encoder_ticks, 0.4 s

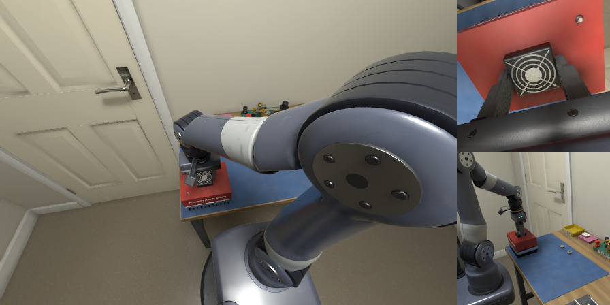R joints -35 8 111 -1 61 34, 309 172 111, 0 -1 -100, -2 100 -1, 51. Torso joints 408. Base. Camera 14 142 624, 60 -10 -80, -17 -99 0
1651,2144,3310,2042,2739,2436,51,408,0,0,2048

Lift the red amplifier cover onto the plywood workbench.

1654,2089,3235,2043,2867,2432,42,408,0,0,2048
